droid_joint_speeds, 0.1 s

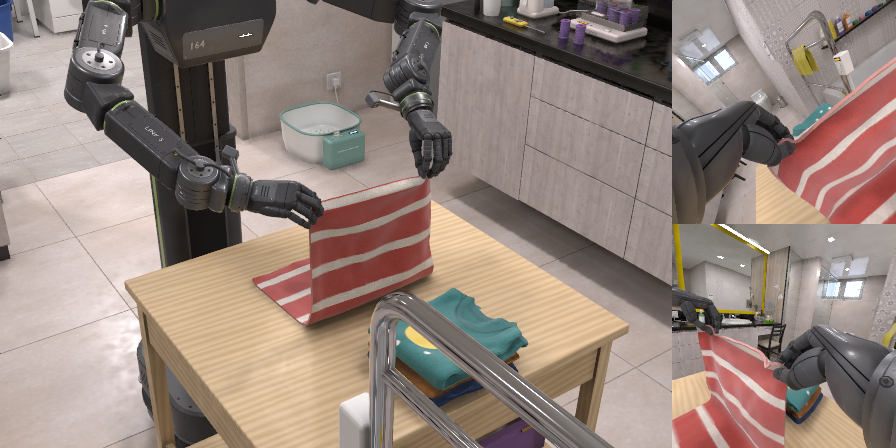R joints 79 34 -105 54 11 35 111, 683 -123 1064, 5 75 -66, 83 34 45, 0, tips 13 36 103, 18 47 106, 4 49 105, -10 43 103, -24 45 92. L joints 74 39 -85 86 35 -39 67, 681 120 1066, 30 -23 -92, -94 10 -33, 0, tips 15 -37 103, 18 -48 105, 4 -47 105, -11 -42 102, -23 -45 92. Torso joints 839. Base. Camera 1777 -793 1776, -72 47 -50, 55 83 -1

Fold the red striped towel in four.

[0.00, 0.00, 0.00, 0.00, 0.00, 0.00, 0.00, 1.00, 0.000, 0.000, 0.000, 0.000, 0.000, 0.000, 0.000, 0.000, 0.000, 0.000, 0.000, 0.000, 0.000, 0.000, 0.000, 0.00, 0.00, 0.00, 0.00, 0.00, 0.00, 0.00, 1.00, 0.000, 0.000, 0.000, 0.000, 0.000, 0.000, 0.000, 0.000, 0.000, 0.000, 0.000, 0.000, 0.000, 0.000, 0.000, 0.000, 0.000, 0.000, 0.00]
